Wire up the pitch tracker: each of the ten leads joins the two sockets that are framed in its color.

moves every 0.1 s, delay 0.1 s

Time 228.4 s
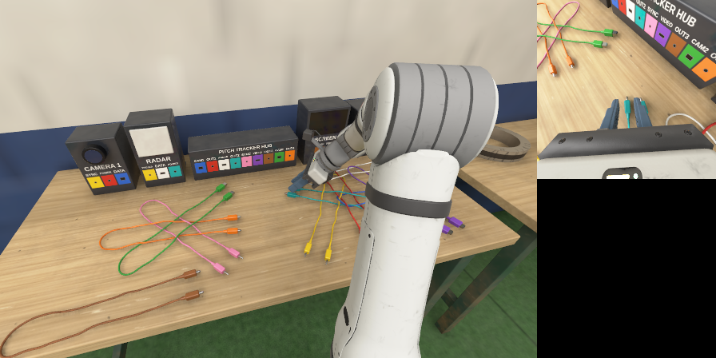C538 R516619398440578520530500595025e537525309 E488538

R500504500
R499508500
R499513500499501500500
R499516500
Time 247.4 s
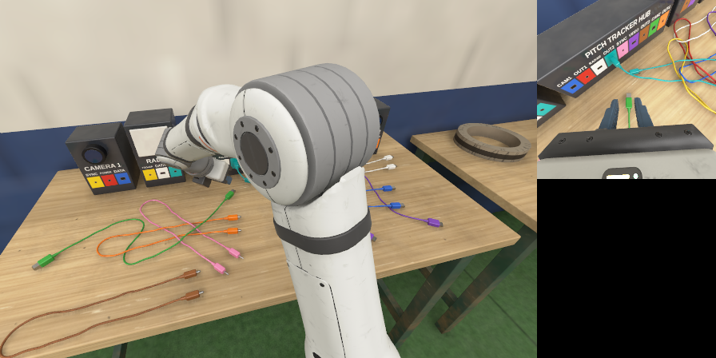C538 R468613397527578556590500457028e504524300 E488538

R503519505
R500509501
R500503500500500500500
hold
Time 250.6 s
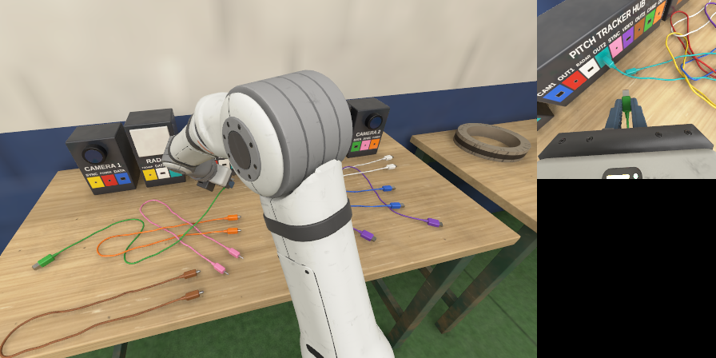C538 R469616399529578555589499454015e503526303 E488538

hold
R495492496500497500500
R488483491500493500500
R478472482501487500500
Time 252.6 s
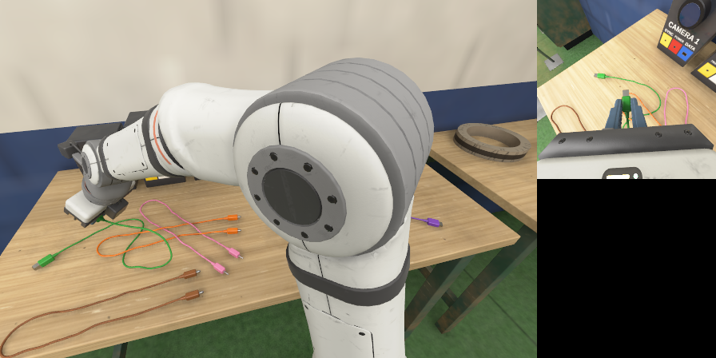C538 R400599343440578517527500596015e506520285 E488538

R457511467499469501500
R457522467499469500500
R460533469499470500500
R466541475499474500500
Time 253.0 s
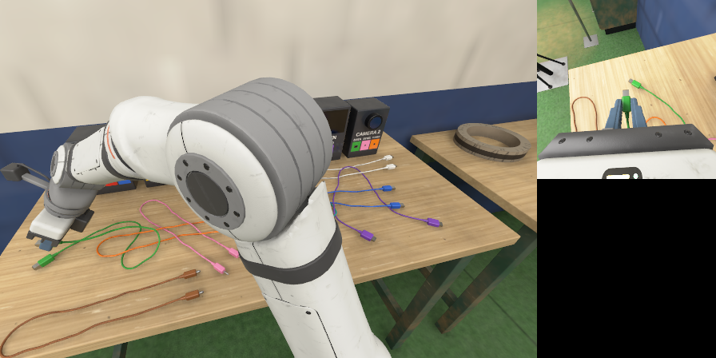C538 R380609328439578486477500597015e492526292 E488538

R473543481499479501500
R481539487500486501500
R487533491500492500500
R492523494
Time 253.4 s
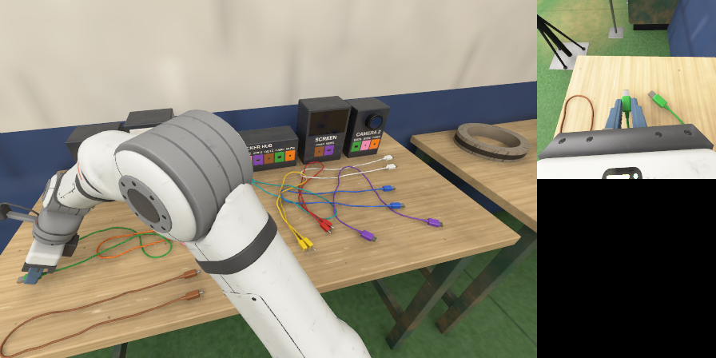C538 R372625323443578474460500591015e478535298 E488538

R495515497
R498507499500500500500
hold
hold
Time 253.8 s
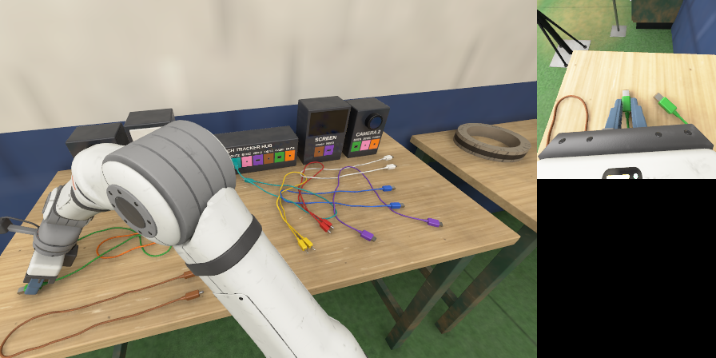C538 R371627322443578474459500591015e476537299 E488538

hold
R500500500500500500510
hold
hold
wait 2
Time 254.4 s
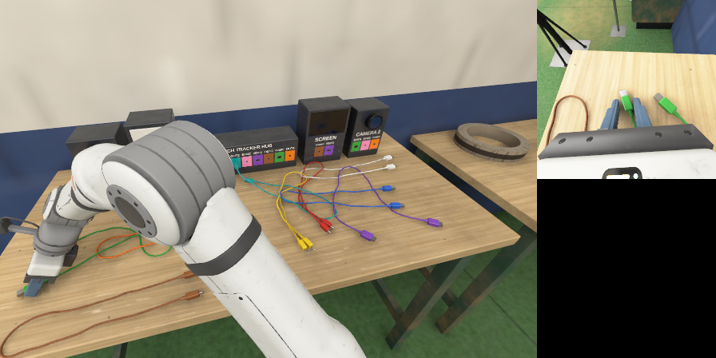C538 R371627322443578474459500591025e476537299 E488538

hold
R503495501
R507487503
R514477509500501500500
R523468517500503500500
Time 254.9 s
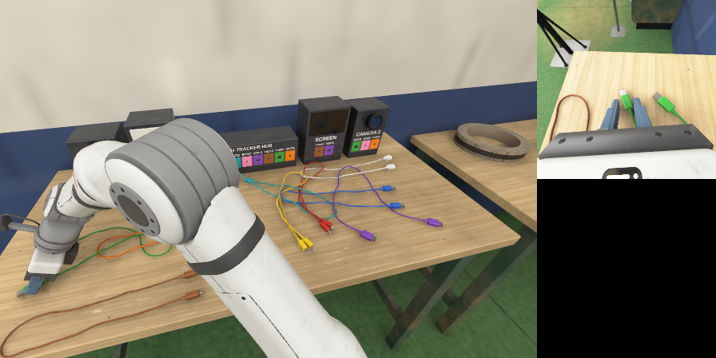C538 R373624323443578474460500591025e480534298 E488538

R532466525499505501503
R538470532499506501500
R542480537500508501500
R544488538500509501500
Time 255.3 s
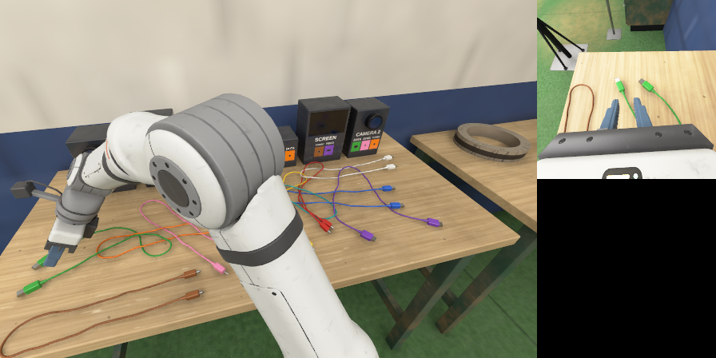C538 R388611335440577478467500594028e493527297 E488538

R545494539500510502500
R545498540499510502500
R546500540500511501500
R546501539500511501500
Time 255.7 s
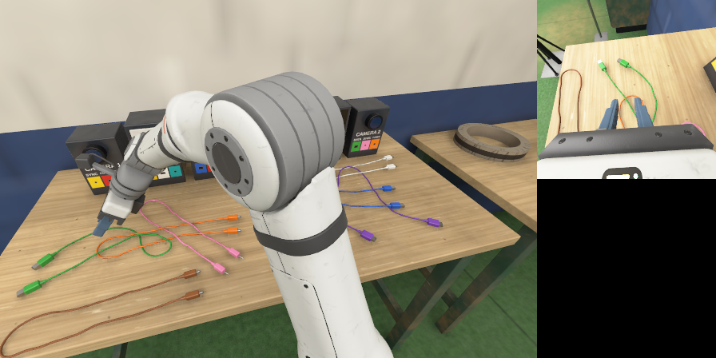C538 R407609352435575487481501598028e503524298 E488538

R546500539500511501500
R546500540500512502500
R546500540500512502500
R545500540500512502500
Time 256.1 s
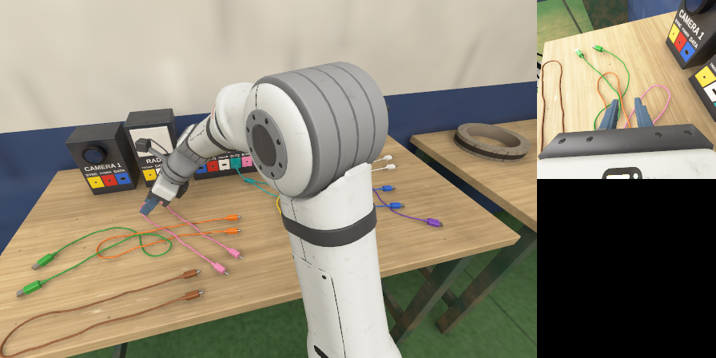C538 R427609369432573499498500600028e511523300 E488538

R545501540500512501500
R545500539501512501500
R546500539501512501500
R546500540501511502500
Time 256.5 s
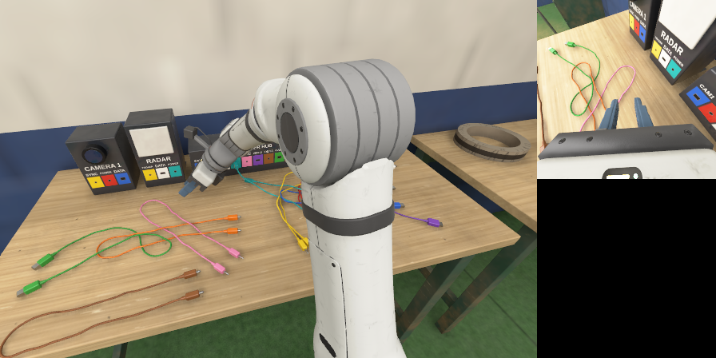C538 R446609386431571511516500599028e517523304 E488538

R545501540500510502500
R545501540500510501500
R545503539501509501500
R544506538501508501500
